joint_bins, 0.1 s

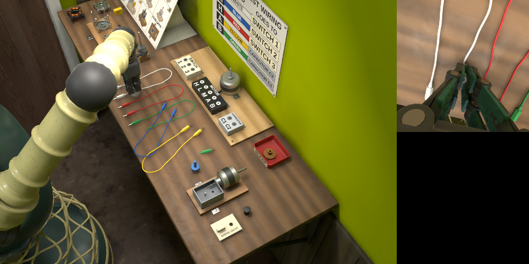R joints 137 -2 59 103 -42 -58 65, 560 231 33, 0 0 -100, 19 -98 0, 7. Torso joints 401. Camera 473 -914 1246, 17 57 -80, 95 -31 -2

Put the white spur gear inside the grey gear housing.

129 128 129 128 129 127 127 0 128
